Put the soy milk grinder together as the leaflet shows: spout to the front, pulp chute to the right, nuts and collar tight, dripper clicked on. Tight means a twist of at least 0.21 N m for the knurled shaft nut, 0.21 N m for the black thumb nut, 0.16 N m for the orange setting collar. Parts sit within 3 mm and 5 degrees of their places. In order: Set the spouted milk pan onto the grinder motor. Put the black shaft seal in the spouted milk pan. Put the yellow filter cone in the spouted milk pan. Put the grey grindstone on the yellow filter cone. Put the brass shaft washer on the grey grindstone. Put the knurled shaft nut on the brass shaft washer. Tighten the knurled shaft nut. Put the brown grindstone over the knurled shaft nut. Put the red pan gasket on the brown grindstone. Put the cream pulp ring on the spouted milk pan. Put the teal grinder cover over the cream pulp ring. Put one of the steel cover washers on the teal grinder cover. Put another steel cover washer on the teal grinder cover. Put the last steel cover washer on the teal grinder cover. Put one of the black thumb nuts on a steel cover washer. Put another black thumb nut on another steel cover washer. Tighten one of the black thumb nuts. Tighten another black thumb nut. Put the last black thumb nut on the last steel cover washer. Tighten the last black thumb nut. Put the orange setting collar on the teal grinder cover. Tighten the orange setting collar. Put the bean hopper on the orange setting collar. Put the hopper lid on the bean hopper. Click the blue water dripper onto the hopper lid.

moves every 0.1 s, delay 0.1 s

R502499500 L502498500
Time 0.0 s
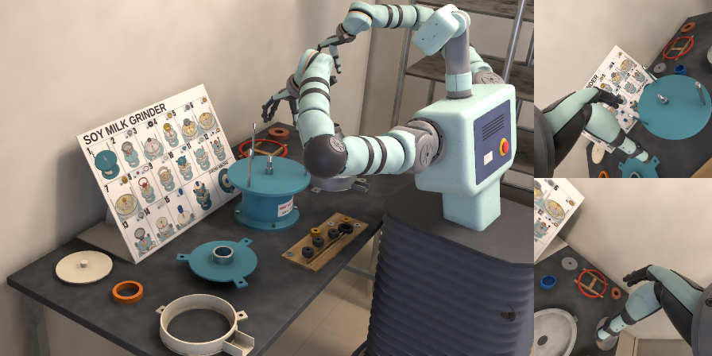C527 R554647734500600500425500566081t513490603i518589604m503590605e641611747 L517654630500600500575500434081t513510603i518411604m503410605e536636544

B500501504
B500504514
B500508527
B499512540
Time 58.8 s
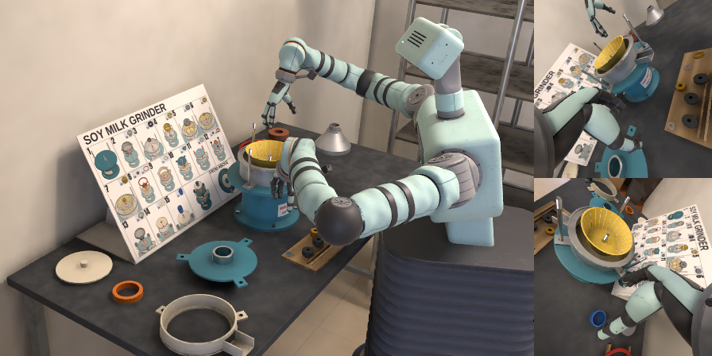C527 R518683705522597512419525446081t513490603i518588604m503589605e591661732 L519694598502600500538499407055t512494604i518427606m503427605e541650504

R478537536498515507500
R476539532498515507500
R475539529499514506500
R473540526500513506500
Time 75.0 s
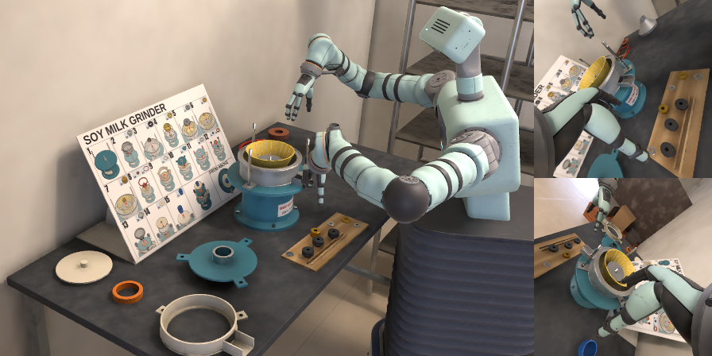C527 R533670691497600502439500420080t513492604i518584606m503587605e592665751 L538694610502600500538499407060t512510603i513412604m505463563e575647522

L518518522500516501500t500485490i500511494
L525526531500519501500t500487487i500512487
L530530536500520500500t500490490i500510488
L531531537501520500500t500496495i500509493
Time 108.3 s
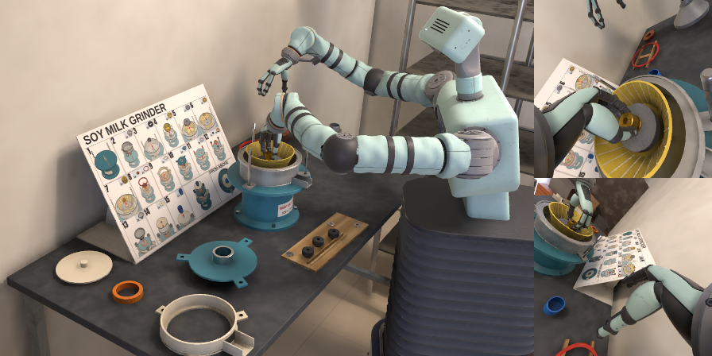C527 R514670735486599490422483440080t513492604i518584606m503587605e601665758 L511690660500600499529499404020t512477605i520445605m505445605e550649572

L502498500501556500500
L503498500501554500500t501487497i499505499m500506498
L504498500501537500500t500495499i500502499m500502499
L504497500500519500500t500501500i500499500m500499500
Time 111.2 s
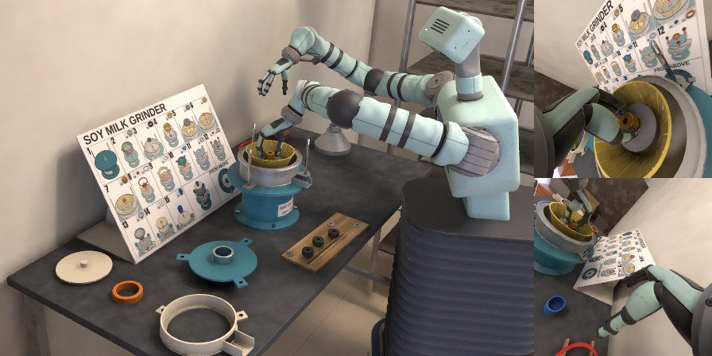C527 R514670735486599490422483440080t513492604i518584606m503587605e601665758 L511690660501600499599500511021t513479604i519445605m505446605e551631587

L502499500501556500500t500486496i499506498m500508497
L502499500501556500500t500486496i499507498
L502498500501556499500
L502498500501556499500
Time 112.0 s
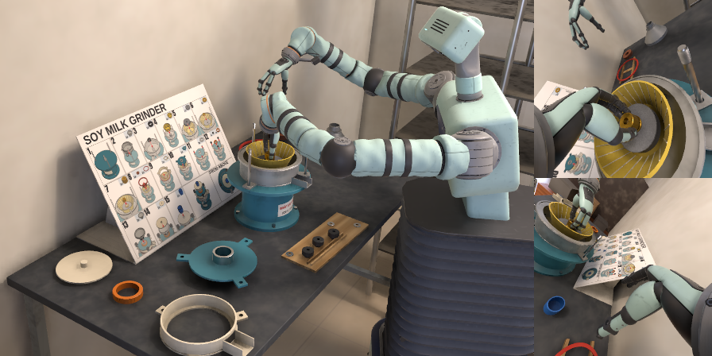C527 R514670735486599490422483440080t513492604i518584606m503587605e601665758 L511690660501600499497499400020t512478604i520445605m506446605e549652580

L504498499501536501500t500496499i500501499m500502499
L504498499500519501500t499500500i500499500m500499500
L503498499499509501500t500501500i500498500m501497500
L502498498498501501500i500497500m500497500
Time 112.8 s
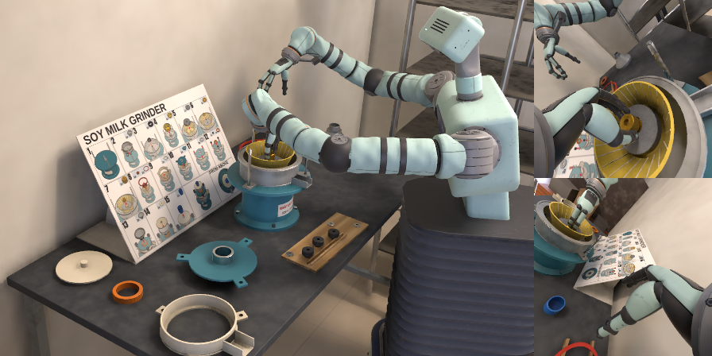C527 R514671735486599490422483440080t513492604i518584606m503587605e601665758 L511690660500600499492499400028t512482604i520442605m506442605e549650576

L502498498501444501500t500499500i500499500m500497500
L502499499501444500500t501499501i500499501
L501499499501444500500i500499501m500498500
L500498499500443501500
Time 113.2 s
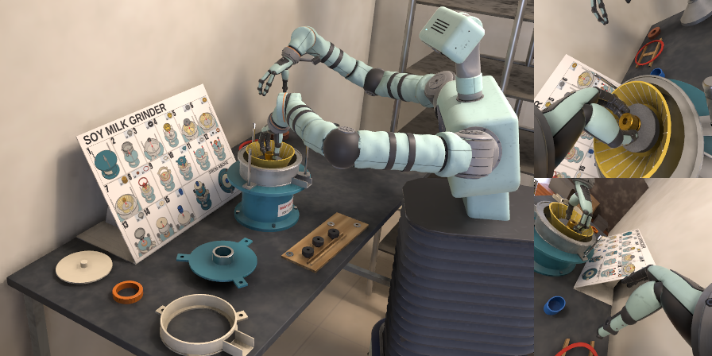C527 R514670735486599490422483440080t513492604i518584606m503587605e601665758 L511690660501600499570498428029t512482604i520441605m506440605e550638574

L500498499500443501500i500499500
L500498498499444501500t500497500i500504500m500503500
L500497498499444501500t500495500i500506500m500505500
L501497498498447502500t500495500m500505500
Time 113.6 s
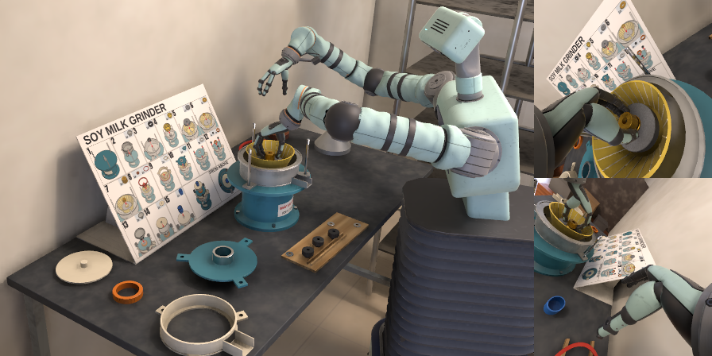C527 R514670735486599490422483440080t513492604i518584606m503587605e601665758 L511690660502600501600498506026t513480605i520442606m506441605e552629591

L501496498498461502500t500500499i500504500m500505500
L501497499499482501500t501500500i500501500m500505500
L501498499500514501500t502494499i499504499m500502499
L501498498500542500500t502487498i499507498m500504498e489505463
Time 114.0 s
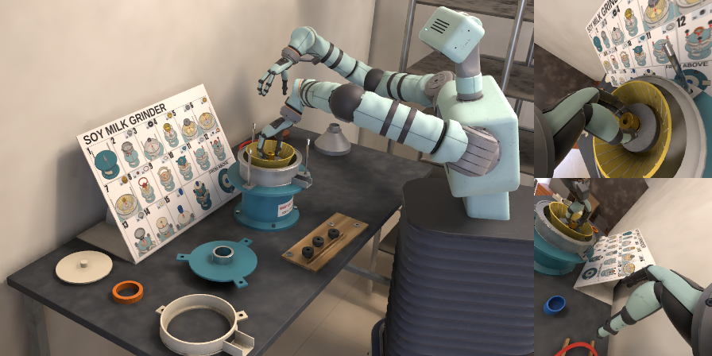C527 R514671735486599490422483440080t513492604i518584606m503587605e601665758 L511690660501600500589499546023t512480604i520445606m506445606e554627598

L501498499500554500500t502482495i499509497m499506497
L501498500500556500500t501482495i499510497m499507497
L501498500500556500500i498511497m500508497
L501498500501556500500t501483495
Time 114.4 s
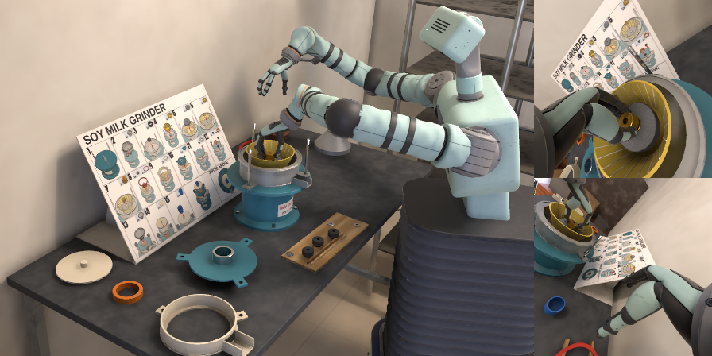C527 R514670735486599490422483440080t513492604i518584606m503587605e601665758 L511690660501600499595499469020t512477604i521445606m505445605e550634578

L502498500501557500500
L502497499501556500500i499510497
L501497499501556500500
L502498500501556500500
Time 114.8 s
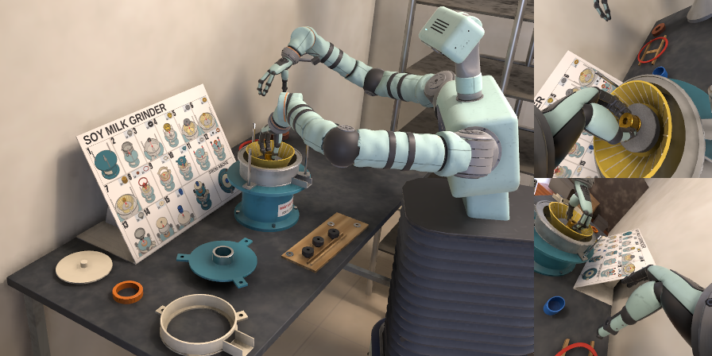C527 R514671735486599490422483440080t513492604i518584606m503587605e601665758 L511690660501600499539498408020t511478604i520446606m506445605e550647572

L502498500501556500500
L503497500501553500500
L503497500501533500500
L503497499500512501500
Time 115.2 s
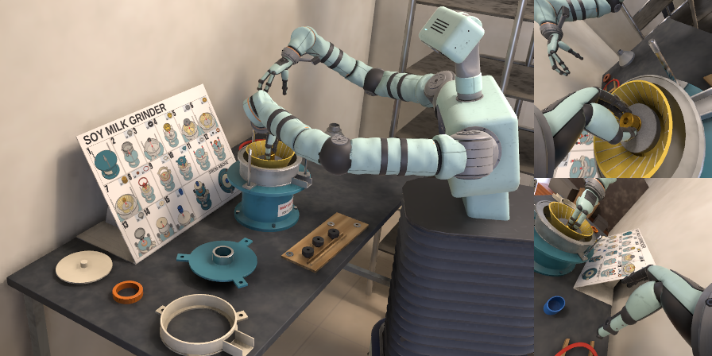C527 R514671735486599490422483440080t513492604i518584606m503587605e601665758 L511690660501600501463501407020t512478605i521446606m506446605e550652587

hold
L503497499
L503497499499501500500t501486497i498507498m499505498
L503497499499504500500t500495499i499502499m500502499
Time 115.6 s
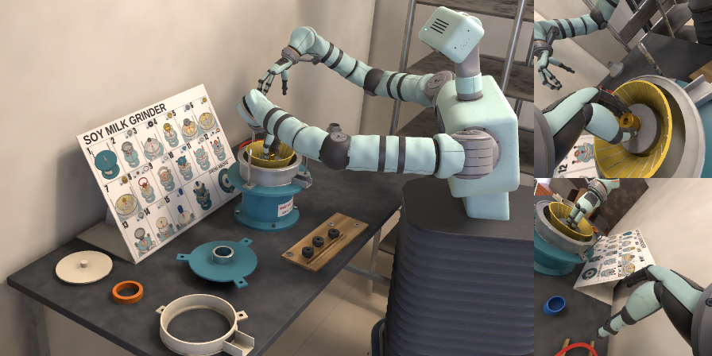C527 R514670735486599490422483440080t513492604i518584606m503587605e601665758 L511690660500600501458501409020t512478605i521446606m506446605e550652588

L503497499499507501500t500501500i500499500m500499500
L503498499499507501500i501499500m501498500
L502498499499501500500t500501500i501498500m500498500
L501498498499479500500t500501500i500497500m500497500
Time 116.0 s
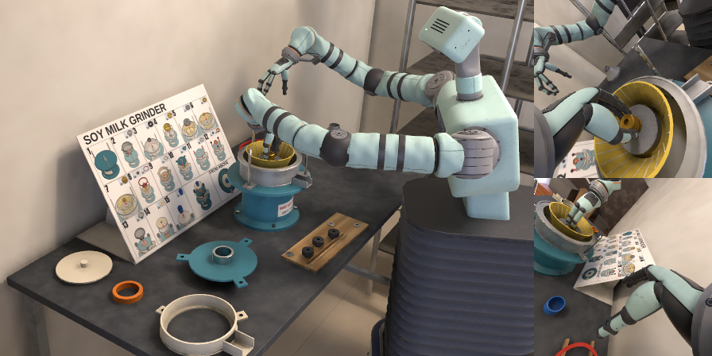C527 R514670735486599490422483440080t513492604i518584606m503587605e601665758 L511690660500600501451501413024t512481605i521445606m506445605e550652591

L500499498499456501500t500503499i500495500m500496500e495498454
L501499497499446501500
L502498498500444501500t500501500i500497500m500497500
L502498499501444501500t501499500
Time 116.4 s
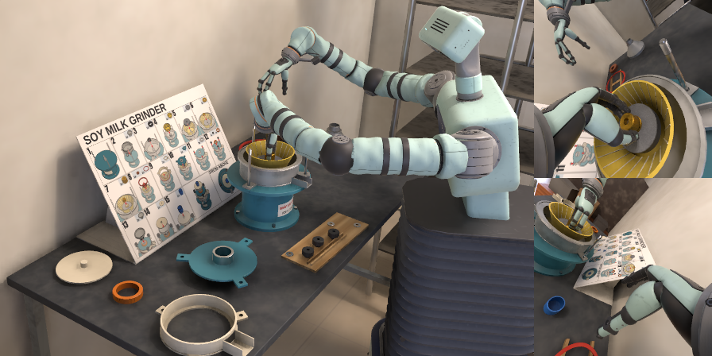C527 R514670735486599490422483440080t513492604i518584606m503587605e601665758 L511690660500600498514498401031t512484604i521440606m506441605e550646573

L501499499501444500500t501498500i499499500
L501499499501444500500i499500500
L500498499500444501500
L500498498500444501500t500499500
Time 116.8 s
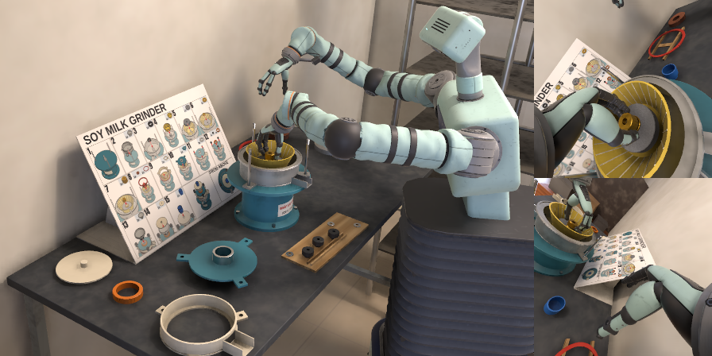C527 R514671735486599490422483440080t513492604i518584606m503587605e601665758 L511690660502600500583498445031t512483604i520439606m506440605e551633577

L500498498499443501500t500497500i500504500m500503500
L500497498499443502500t500495500i500506500m500505500e512481555
L501497498498447502500i500506500m500505500
L501496498498462501500t500496500i500507500m500505500
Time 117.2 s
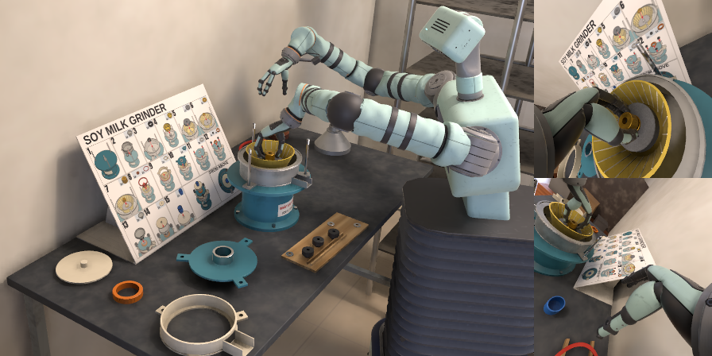C527 R514671735486599490422483440080t513492604i518584606m503587605e601665758 L511691660501600501596499527024t512480604i520443606m506443605e555625598

L501496499499482501500t501501500i500502499m500505500
L501498498499514501500t501494499i499504499m500503499
L501498498500542501500t502488497i499506498m499505497
L501498498500554500500t501486496i499507498m499505497
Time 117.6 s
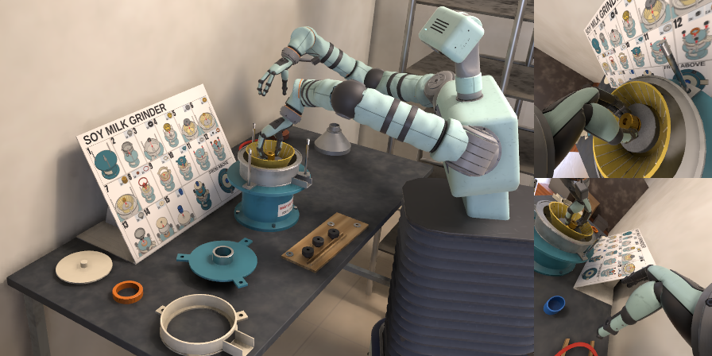C527 R514671735486599490422483440080t513492604i518584606m503587605e601665758 L511690660501600500595499531022t513479605i520445606m506445606e554626594

L501498499500556500500t500486496i499508497m500506497
L501498500501556500500t500485496i499509497
L502498500501557500500m500507497
L502497499501557500500t501484496
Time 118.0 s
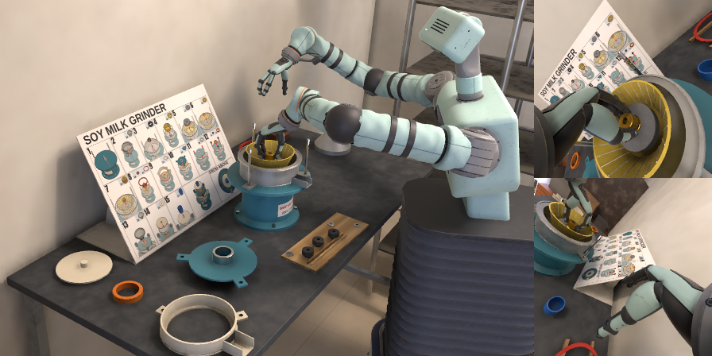C527 R514670735486599490422483440080t513492604i518584606m503587605e601665758 L511690660501600499586499449020t512478604i521446605m506445605e550636575

L501497499501556500500
L501497499501556500500
L502497500501556500500
L502497500501556500500
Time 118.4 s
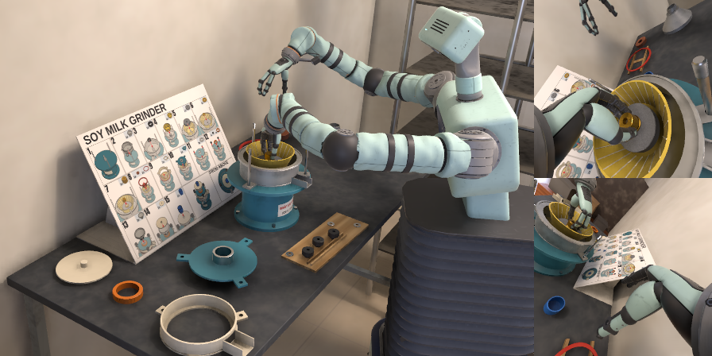C527 R514670735486599490422483440080t513492604i518584606m503587605e601665758 L511690660500600499518499402020t512478604i521446605m505445605e549649575

L503497500501553500500t501488497i498507498m500505498
L503498500501537500500t500496499i499502499m500501499
L503497500500519500500t500501500i500499500m500499500
L503497499499509500500t499501500m500498500
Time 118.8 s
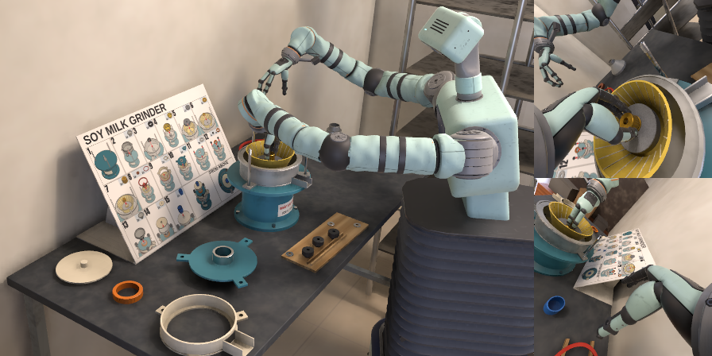C527 R514671735486599490422483440080t513492604i518584606m503587605e601665758 L511690660500600501455501411022t513479605i520445605m505446604e550652590

L503498499499502500500t499501499i501498500m500497500
L502499498499479500500t500501499i500497500m500497500e497507480
L501499498499456500500t500502499i500496500m500497500
L501498497500446501500t501501500
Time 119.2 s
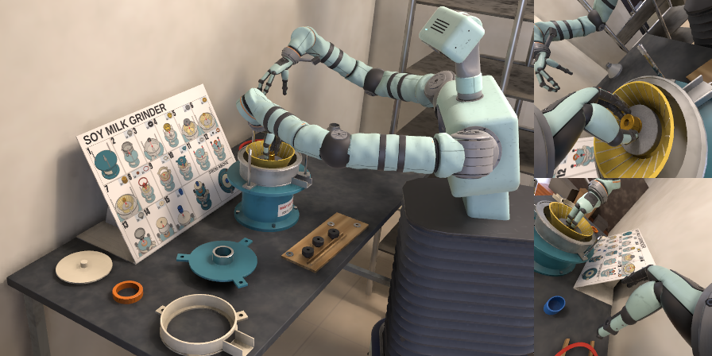C527 R514671735486599490422483440080t513492604i518584606m503587605e601665758 L511690660500600499472499404027t512482604i521443605m505442605e550653581

L501498498500444501500
L501498499501444500500t500499500i500499500
L501499500501444500500t500499500m500499500
L501499500501444500500
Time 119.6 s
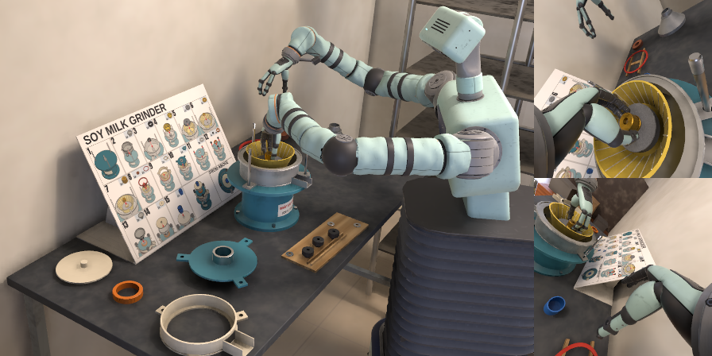C527 R514670735486599490422483440080t513492604i518584606m503587605e601665758 L511690660501600499553499415030t512483604i521440605m505441605e550643572

L501498499500444501500i499500500
L501498498500444501500t500499500
L500498498499443501500t500498500i500503500m500502500
L500497498499443501500t500496500i500505500m500504500
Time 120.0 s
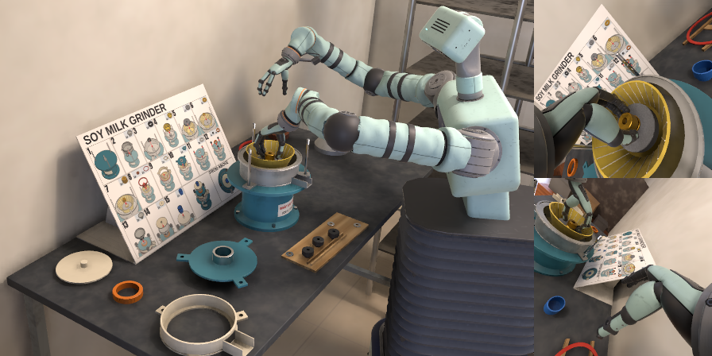C527 R514670735486599490422483440080t513492604i518584606m503587605e601665758 L511691660501600501599499485029t512482604i520440605m505440605e551633586

L501497498499447501500i500505500
L502497498498462501500t500496501i500505500m500504501
L502497499498479501500t501501500m500504500
L501497499499491501500i500501500m500505500
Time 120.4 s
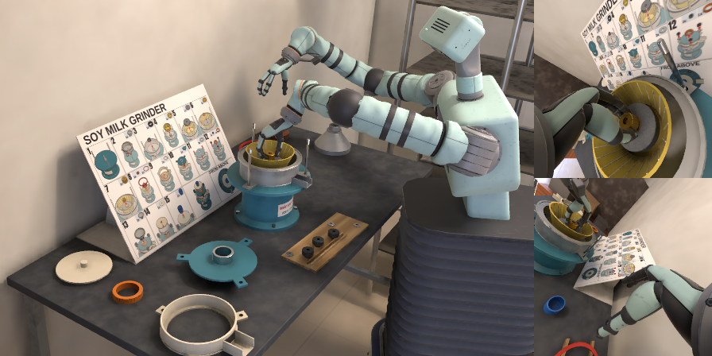C527 R514671735486599490422483440080t513492604i518584606m503587605e601665758 L511690660500600500587499549023t512480605i520444606m505444605e555629602

L501498498t501494499i499504499m500502499
Lt501486497i499506498m500504498
L502498499500500500500t501481495i498508497m500506497
L502498499500503500500
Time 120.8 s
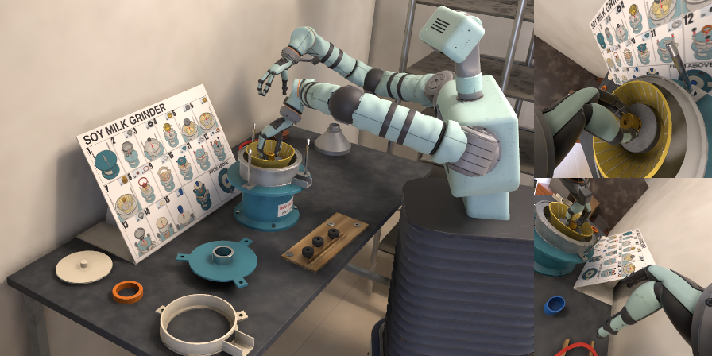C527 R514670735486599490422483440080t513492604i518584606m503587605e601665758 L511690660500600500585500553021t513479604i520446605m505445605e555628603

L501498498500523500500t500488497i499507498m500506498e493502481
L501498498500545499500
L501498499500555499500i499508498
L501498499501557500500t500486496i499509498m499507497
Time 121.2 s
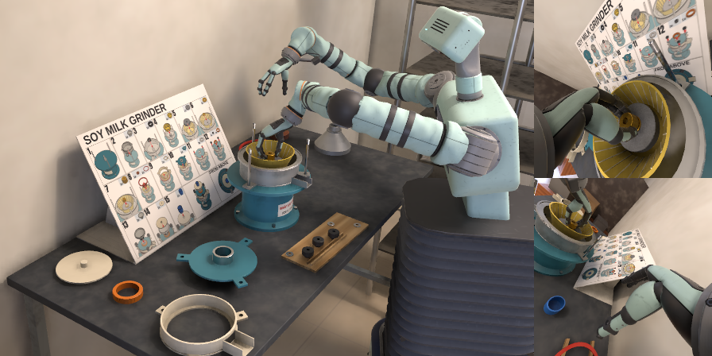C527 R514670735486599490422483440080t513492604i518584606m503587605e601665758 L511690660501600499599499511020t513478604i520445605m506445605e551631588

L502498499501556500500t500485496m499508497
L502498500501556500500t500484495i498509497
L502498499501557500500i498509497
L501498499501557500500
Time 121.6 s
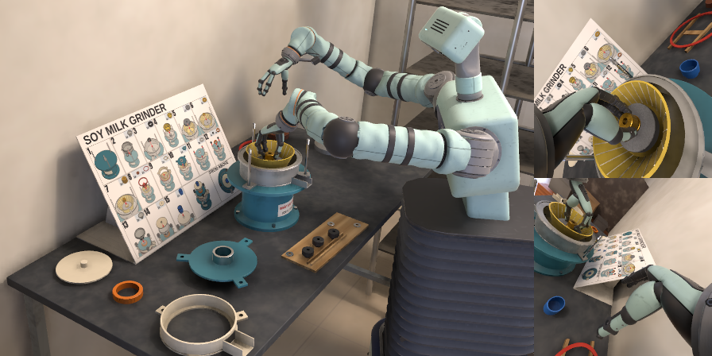C527 R514670735486599490422483440080t513492604i518584606m503587605e601665758 L511690660501600498573499432020t512477604i520446605m505445605e550642572

L501498499501556500500
L501498499501556499500
L501498499501556499500
L502498500501553499500t501488497i499506498m500506497
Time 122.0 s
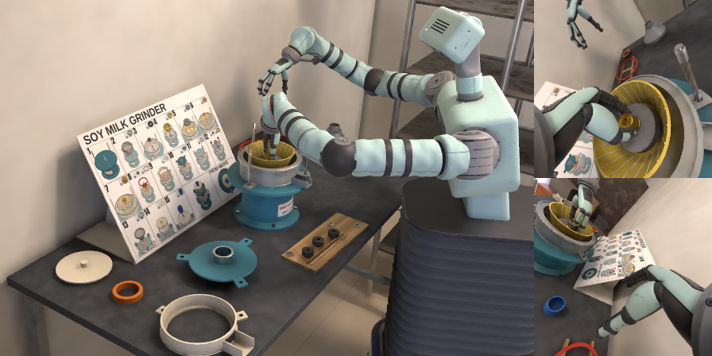C527 R514670735486599490422483440080t513492604i518584606m503587605e601665758 L511690660500600498497498400020t512478604i520446605m505445605e549652579

L502497500501537500500t500496499i500502499m500502499
L503497500501519500500t499500500i500499500m500499500
L503497499500509500500t499500499i500498500m500498500
L502498499500501500500t499501499i500498500m500497500
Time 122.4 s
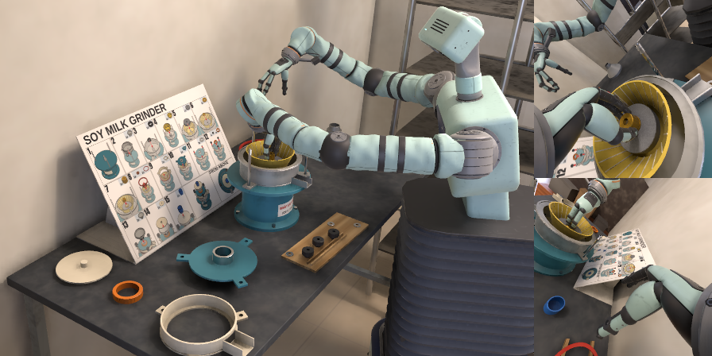C527 R514670735486599490422483440080t513492604i518584606m503587605e601665758 L511690660500600500452500412023t513480605i520445605m505445605e550652591

L501498500500479500500t499501499i500497500m500497500
L500499499499456500500t499501500i500497500m500497500e495499456
L501498498500446500500t499501500
L502498498501444500500t500500501i500497500
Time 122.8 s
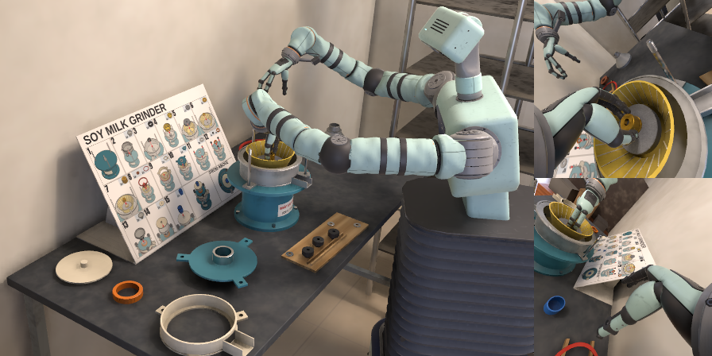C527 R514671735486599490422483440080t513492604i518584606m503587605e601665758 L511691660500600498493498400028t512482604i520442605m505441605e549651576

L502498499501445501500m500499500
L501498499501444501500t501499500
L501498499501444500500
L501498499501444500500m501500500
